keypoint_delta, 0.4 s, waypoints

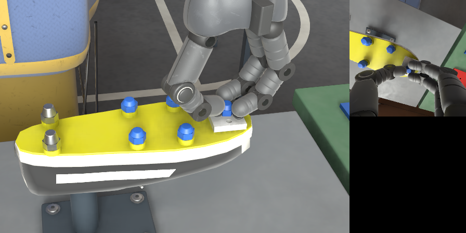R 72 392 520, 0 100 0, 87 0 49, 2, tips 0 -14 158, 15 10 160, -15 11 160. Camera 568, 2 61 79, 100 -4 0

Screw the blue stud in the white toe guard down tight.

R500500502502500515498500486t500504498i500497498m500496497
